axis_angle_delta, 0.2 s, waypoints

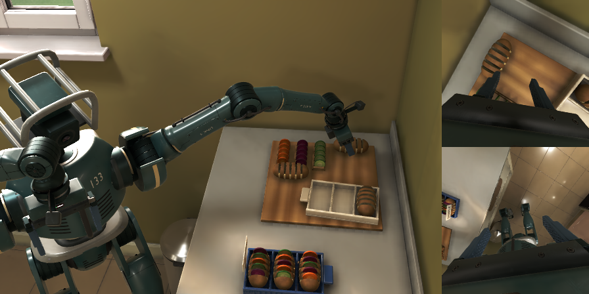R 348 -57 377, 0 0 -100, 0 -100 0, 110. L 180 864 96, 0 42 -91, 92 -36 -17, 63. Base. Camera 1137 -95 1136, -70 36 -62, 50 86 -7

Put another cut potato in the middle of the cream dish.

right position: 0.0 0.0 0.0
left position: -3.3 1.8 -0.5; rotation: 0.38 0.16 -0.91 12.6
base: 0.0 0.0 0.0
